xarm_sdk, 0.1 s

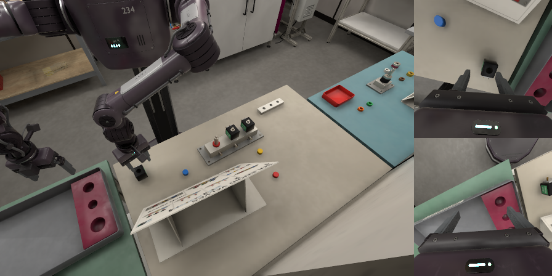R 440 -324 1002, 0 0 -100, 0 100 0, 110. L 417 -52 940, -1 1 -100, 51 -86 -1, 59. Base. Camera 834 143 1620, -58 9 -81, 18 98 -2
right.set_servo_cartesian([440.0, -323.8, 1001.9, -179.9, -0.1, 179.9])
right.set_gripper_position(850)
left.set_servo_cartesian([417.3, -51.8, 939.9, -179.4, 0.0, 30.4])
left.set_gripper_position(453)
base.move(0.0, 0.0, 0.0)

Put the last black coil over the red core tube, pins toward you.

right.set_servo_cartesian([440.1, -323.3, 1001.9, -179.8, -0.1, 180.0])
left.set_servo_cartesian([421.6, -69.3, 930.5, -179.5, -0.1, 22.2])
base.move(0.1, 0.0, 0.0)
